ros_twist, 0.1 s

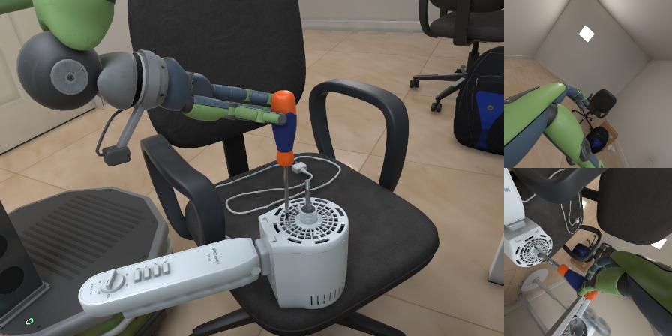R -10 -752 781, 43 -88 -23, 82 48 -31, 21, tips 27 49 144, 23 88 145, 6 82 146. L 532 -86 1015, 38 -88 -27, -92 -36 -12, 118, tips 15 27 141, 23 -110 144, 6 -110 144. Camera -432 -980 987, 72 47 -52, 50 -86 -10

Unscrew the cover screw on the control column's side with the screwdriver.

right_twist: {linear: {x: 0.008, y: 0.029, z: -0.003}, angular: {x: 0.02, y: 0.00, z: -1.54}}
right_gripper: {position: 0.006}
right_thumb: {thumb_x: 0.000, thumb_y: 0.000, thumb_z: 0.000}
right_index: {index_x: 0.000, index_y: 0.000, index_z: 0.000}
right_middle: {middle_x: 0.000, middle_y: 0.000, middle_z: 0.000}
left_twist: {linear: {x: 0.000, y: 0.000, z: 0.000}, angular: {x: 0.00, y: 0.00, z: 0.00}}
left_gripper: {position: 0.118}
left_thumb: {thumb_x: 0.000, thumb_y: 0.000, thumb_z: 0.000}
left_index: {index_x: 0.000, index_y: 0.000, index_z: 0.000}
left_middle: {middle_x: 0.000, middle_y: 0.000, middle_z: 0.000}
